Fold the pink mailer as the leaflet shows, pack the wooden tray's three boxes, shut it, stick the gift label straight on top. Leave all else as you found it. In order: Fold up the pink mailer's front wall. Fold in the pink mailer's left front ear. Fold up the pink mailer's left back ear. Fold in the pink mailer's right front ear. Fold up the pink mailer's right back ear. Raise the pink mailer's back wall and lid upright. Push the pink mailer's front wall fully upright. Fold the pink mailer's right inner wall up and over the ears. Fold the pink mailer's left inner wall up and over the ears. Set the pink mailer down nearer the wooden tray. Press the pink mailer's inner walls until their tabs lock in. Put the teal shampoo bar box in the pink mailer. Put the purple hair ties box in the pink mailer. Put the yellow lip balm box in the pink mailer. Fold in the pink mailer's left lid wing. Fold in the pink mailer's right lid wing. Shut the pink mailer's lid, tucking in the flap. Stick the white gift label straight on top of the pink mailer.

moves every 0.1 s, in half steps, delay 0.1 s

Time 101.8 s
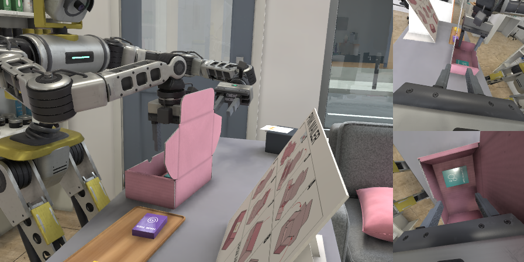C514 R490570476504600506591499459076e432529428 L523552519459542419410497544036e495525614

R457500418511494499497
R459500417511494499500
R459498417511494496496
R459498417511496496500
R462500416511496496500
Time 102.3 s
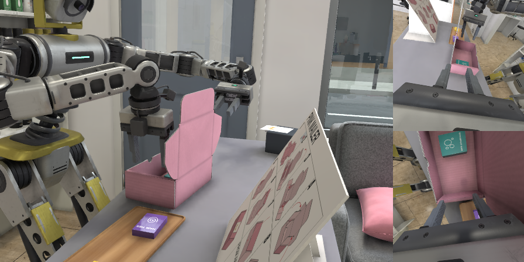C514 R478570453507598517593499464065e410530414 L523552519459542419410497544036e495525614

R482508417511494496500
R503516416512492497500
R529526421512494497500
R547532430511494496497
R545550449508496496497
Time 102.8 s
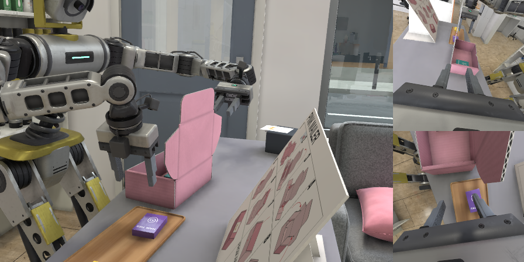C514 R476573430510595529595500469065e399530411 L523552519459542419410497544036e495525614

R533562465505496497500
R518544481
hold
hold
hold
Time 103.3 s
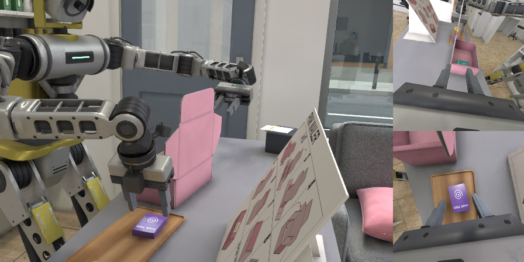C514 R483584422511594534596499472062e406534414 L523552519459542419410497544036e495525614

hold
hold
R500516500500500500497
R503532500
R502536501
R500528500
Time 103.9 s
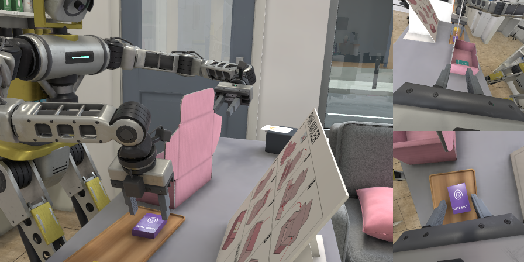C514 R483587422511594533596499472059e406535414 L523552519459542419410497544036e495525614

R498522499
R500516500
R500508500500500500497
R500502500500500500497
hold
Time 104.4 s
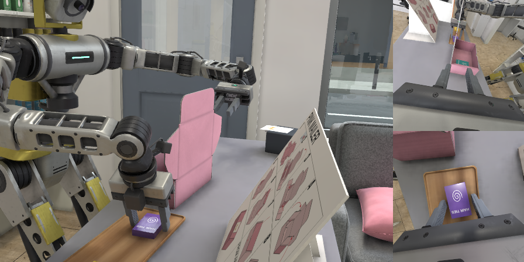C514 R483592422511594533596499472056e406537415 L523552519459542419410497544036e495525614

R500500500500500500497
hold
R500498500500500500497
hold
R500498500500500500497
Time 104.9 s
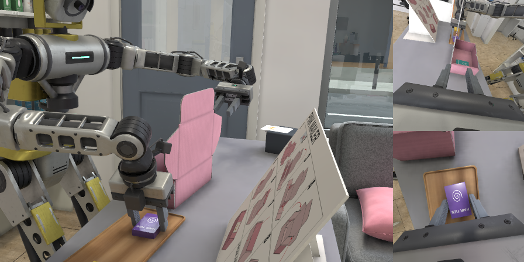C514 R483592422511594533596499472050e406537415 L523552519459542419410497544036e495525614

R500500500
R500500500500500500497
hold
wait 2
R498458506500504500500
R494420513500512500500
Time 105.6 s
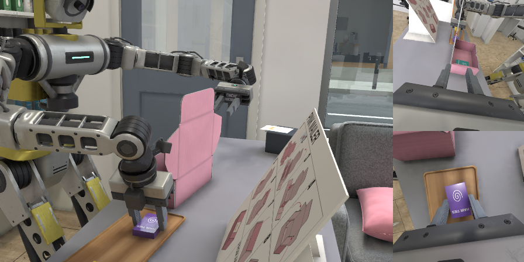C514 R483592422511594533596499472046e406537415 L523552519459542419410497544036e495525614

R488424529500534500500
R480454545500558500500
R474468556500570500500
R473470560502572501500
R476472563503572500500
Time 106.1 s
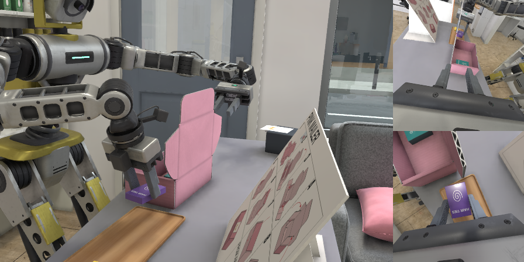C514 R479576431523594526578498438046e395532410 L523552519459542419410497544036e495525614

R482474562503572500500
R493480563502572501500
R506486563502574501500
R522494563502574501500
R530500562500572500500
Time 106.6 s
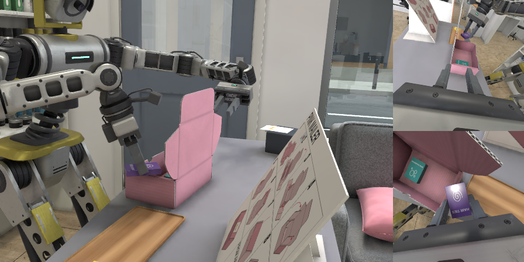C514 R476570448534594507522499403046e395531410 L523552519459542419410497544036e495525614

R535504563500572500500
R533510559500570500500
R524536544500552500500
R513564528500532500500
R506576512
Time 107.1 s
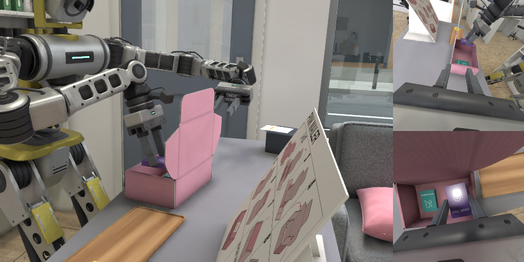C514 R484574464532594485462498407046e418538421 L523552519459542419410497544036e495525614

R502570504501504498500
R500560500
R500546500
R500526500
hold
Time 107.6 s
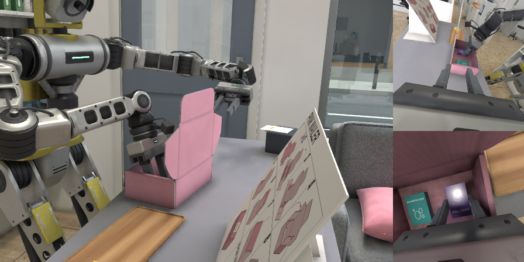C514 R485591465531594483456499410046e417546423 L523552519459542419410497544036e495525614

hold
hold
hold
R500498500500500500508
hold
R500500500
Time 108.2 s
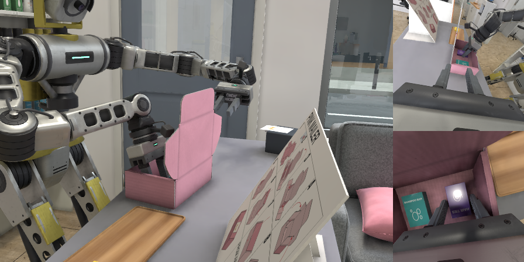C514 R485592465531594484456499410054e417546423 L523552519459542419410497544036e495525614

hold
R500494500
R500460500
R500420500
R500404500e522454492
R497410495502500501513
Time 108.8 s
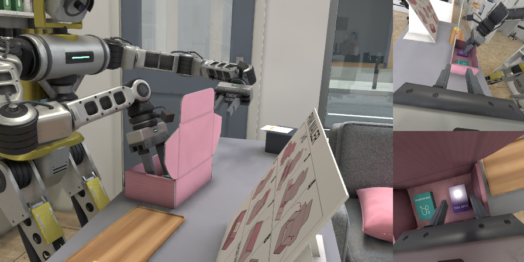C514 R485581465532593484456499410054e418543423 L523552519459542419410497544036e495525614

R480442464503500505500
R463478430503498510512
R456496414503496510500
R455500411504498511504
R464504410504498511500
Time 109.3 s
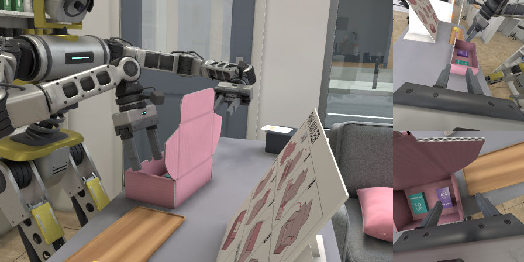C514 R477570450526596487458499409083e410535415 L523552519459542419410497544036e495525614

R473508408504498511500
R483510405504498511500
R487510403504498511500
R489512405504498508500
R489512405504498508500
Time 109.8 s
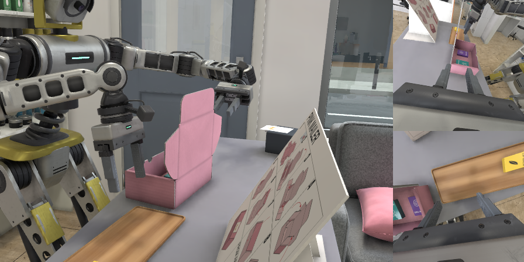C514 R471572425516598491460499409083e395531410 L523552519459542419410497544036e495525614

R489512405503498510500
R490512406503498510500
R490512406503498510500
R490510403503496510500
R489512405504496511500
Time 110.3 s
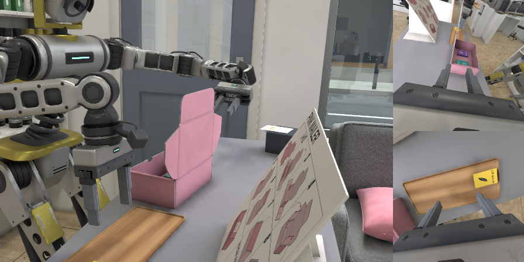C514 R468576399508600495462499408083e392529409 L523552519459542419410497544036e495525614

R491516409503498510500
R491534424502498507500
R493550444501498506500
R496536469
R500512490
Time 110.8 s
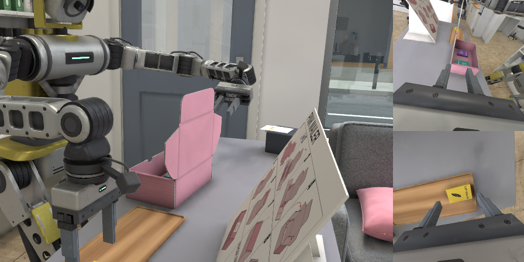C514 R465584378500600499464499407083e400530411 L523552519459542419410497544036e495525614

hold
hold
R500516500500500500497
R500530500
R500534500500500500497
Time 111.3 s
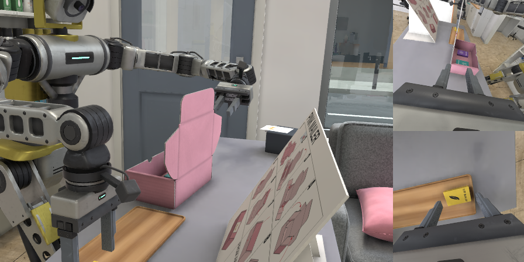C514 R465587378501600498464499407080e401531411 L523552519459542419410498544036e495525614

R500528500
R500522500
R500516500
R500508500
hold
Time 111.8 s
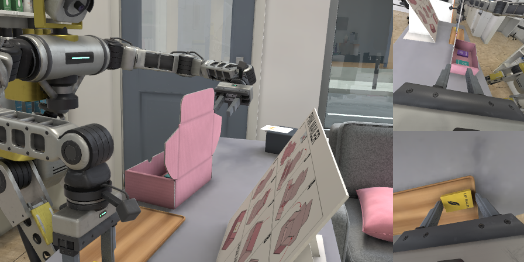C514 R465593378500600498464499407077e401533412 L523552519459542419410497544036e495525614

hold
R500500500500500500497
hold
R500498500500500500497
hold
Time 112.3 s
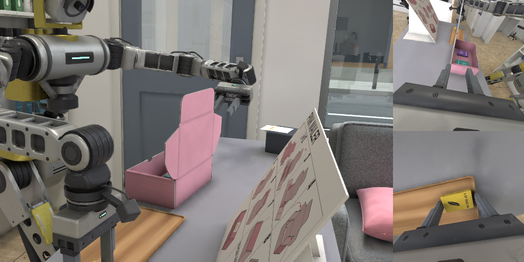C514 R465593378501600498464499407071e401534412 L523552519459542419410497544036e495525614

R501498498500500500497
hold
R502500501500500500497
hold
R500500500500500500497
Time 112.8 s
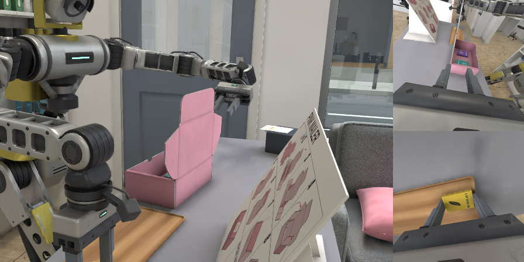C514 R466593378501600498464499407065e401533412 L523552519459542419410497544036e495525614

hold
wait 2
R502458507500498500500
R508422519500494500500
R523426549500482500500
R536456577502470501500
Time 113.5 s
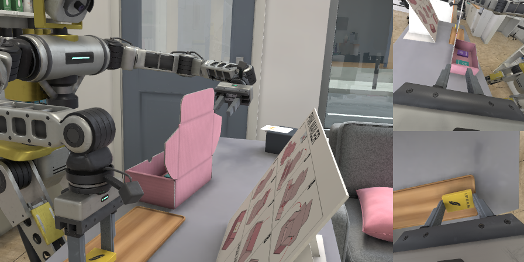C514 R466584380501600498466499406064e401531411 L523552519459542419410497544036e495525614

R544472590502464501500
R542476592500464500500
R542476592500464500500
R542476592500464500500
R538476594500462500500
